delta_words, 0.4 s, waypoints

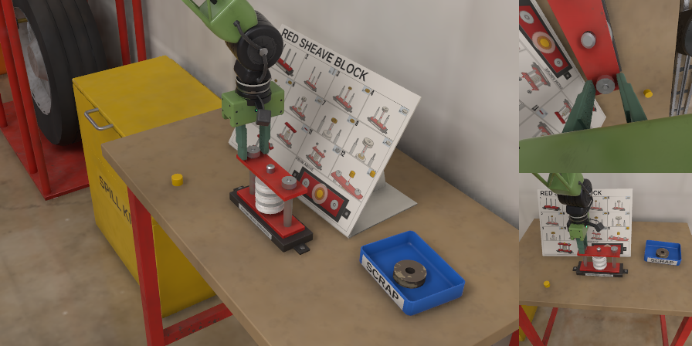R -8 735 1131, 0 100 0, -88 0 -48, 37. Base. Camera 857, 0 57 82, 100 -1 0

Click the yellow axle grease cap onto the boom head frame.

R up 20 tipaway 0 open 1 B500500500
